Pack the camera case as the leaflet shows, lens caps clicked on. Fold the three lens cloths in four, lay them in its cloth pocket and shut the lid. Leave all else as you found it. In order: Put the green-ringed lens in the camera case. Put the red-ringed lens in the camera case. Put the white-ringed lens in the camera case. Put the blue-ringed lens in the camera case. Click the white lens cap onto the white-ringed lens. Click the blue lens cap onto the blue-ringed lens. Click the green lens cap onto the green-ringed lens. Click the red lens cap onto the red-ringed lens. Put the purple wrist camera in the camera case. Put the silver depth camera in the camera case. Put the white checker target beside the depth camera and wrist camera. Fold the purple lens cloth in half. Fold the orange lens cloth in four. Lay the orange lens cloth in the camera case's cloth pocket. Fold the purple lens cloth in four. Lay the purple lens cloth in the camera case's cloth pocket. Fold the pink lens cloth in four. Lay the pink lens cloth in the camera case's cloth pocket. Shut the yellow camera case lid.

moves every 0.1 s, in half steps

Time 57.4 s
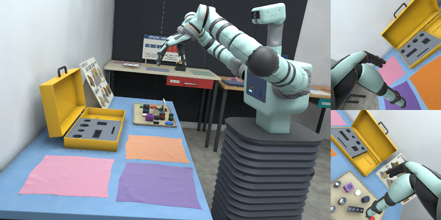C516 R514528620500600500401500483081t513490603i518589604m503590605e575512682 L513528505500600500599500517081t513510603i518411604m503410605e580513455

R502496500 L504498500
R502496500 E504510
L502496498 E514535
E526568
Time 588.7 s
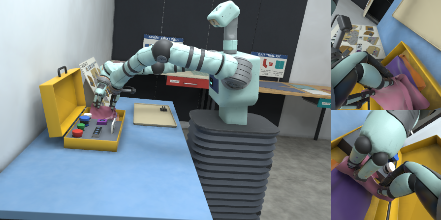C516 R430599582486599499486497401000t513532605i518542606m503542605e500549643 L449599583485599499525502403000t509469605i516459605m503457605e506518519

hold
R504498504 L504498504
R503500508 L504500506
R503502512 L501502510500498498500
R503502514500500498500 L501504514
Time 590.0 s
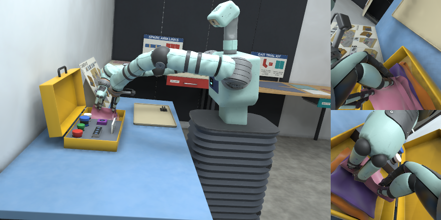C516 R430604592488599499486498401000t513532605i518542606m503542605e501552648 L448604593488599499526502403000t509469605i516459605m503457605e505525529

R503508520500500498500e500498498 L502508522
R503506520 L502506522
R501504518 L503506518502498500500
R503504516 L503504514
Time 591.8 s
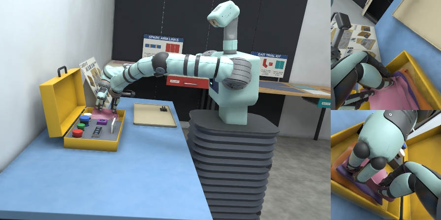C516 R429608599490599499486498401000t513532605i518542606m503542605e501553650 L447608600490599499526502404000t509469605i516459605m503457605e506531536

R504496502t501506498i500499499m501503500 L504496500t504494497i501500499m500497499
Rt500496499i500509500m501510500 L504496500500502500500t503504500i502490501m500490500
R502496502t500493499i500513500m500512500 L504496500t503507500i501489500m500488500
Rt500492499i500513499m500510500 L504496500t503508500i501487499
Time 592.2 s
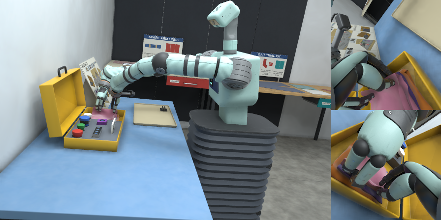C516 R429608600490599499486498401011t513527604i518551605m504552605e501553649 L448608601490599499526502403011t512473605i518452605m503448605e506531536

Rt500495500i500507499m500505500 Lt501505500i500491500
Ri500502500 Lt500502500i500496500
hold
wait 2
R504492500 L504490498
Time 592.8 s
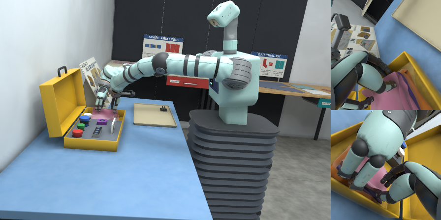C516 R429608599490599499486498401019t513524604i518555605m504555605e501553649 L448608601490599499526502403018t513477604i518446605m503445605e506531536

R506486500 L504486500500500502500
R506478502 L504480500
R504474502 L504474500
R504470500 L504468500
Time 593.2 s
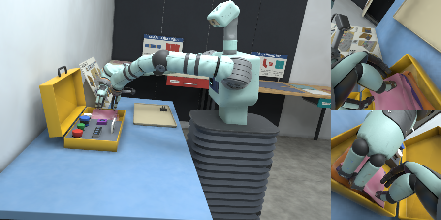C516 R429605600490599499486498401019t513524604i518555605m504555605e501551651 L448605601489599499526502403018t513477604i518446605m503445605e506528536

R504466498 L504464498
R504464496 L504464494
R505464492 L503464492
R505466492 L503468492
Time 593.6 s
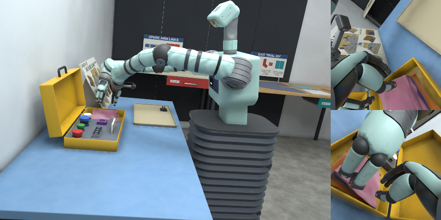C516 R429597599490599499486498401019t513524604i518555605m504555605e501548653 L448597601489599499526502403018t513477604i518446605m503445605e507522535

R504472494 L505474492
R504480496 L504480494
R504484496 L502484496
R504490496
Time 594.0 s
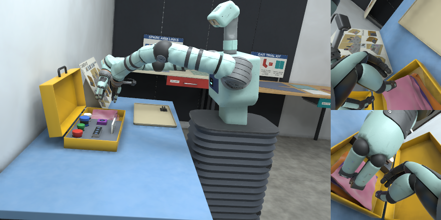C516 R429593599490599499486498401019t513524604i518555605m504555605e500546653 L448593600489599499526502403018t513477604i518446605m503445605e507519534

L504494498
hold
hold
R508492503500502500500t500497500i500503500m500503500 L505490492502496500500t500503500i500497500m500497500
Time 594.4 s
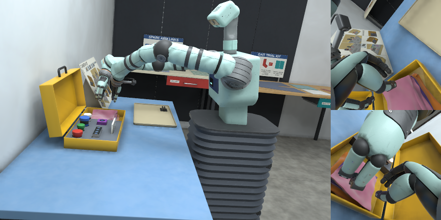C516 R429593599490599499486498401019t513524604i518555605m504555605e500546653 L448592600489599499526502403019t513477604i518446605m503445605e507518533

R512488507t500495500i500505500m500505500 L503484486504490500500t500504500i500495500m500495500
R517486511500504500500 L503478480506486502500t500504500
R521482516500506498500 L504472474508482503500
R525478520502506498500 L502464468512476501500
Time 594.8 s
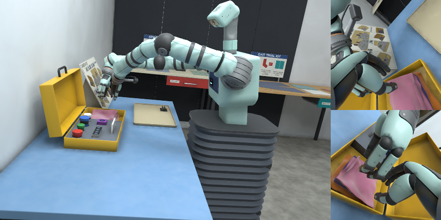C516 R433590602490600500482498402028t512519604i518560605m504560605e502545660 L448587595488599503538508408027t512480604i518441605m503440605e508512529

R526476522500508496500 L501458464514472501500
R528474524500508496500e511482537 L501456462514470501500
R528474526500508496500e511478537 L503456462512470501500
R528474526500508496500 L501456460512470501500
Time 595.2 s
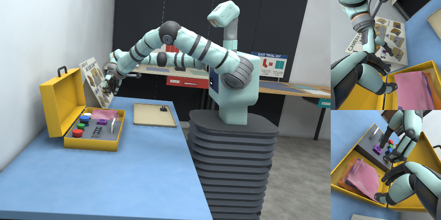C516 R438585607493600501476499403028t512519604i518560605m504560605e505541669 L447578587485598511558518420028t512481604i518441605m503440605e511500522

R528474524500508496500 L501458462514472501500
R530476522500508496500 L499456464514472503500
R533480520500508498500 L495456462512472503500
R532482522498512498500 L489456463509472509500
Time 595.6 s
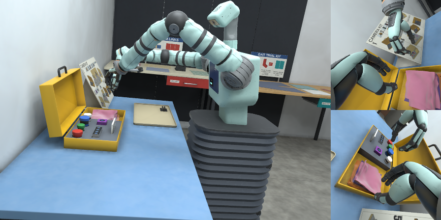C516 R445580613494600501469500405028t512519604i518560605m504560605e510537678 L445569579479596517573527437028t512481604i518441605m503440605e516491518

R535484521496516498500 L485456465507472515500
R539486519494516500500 L483454465507474517500e515478491
R541490517494516500500 L481454464507474519500e509488481
R541490515496516500500 L479458462507474519500e507492482
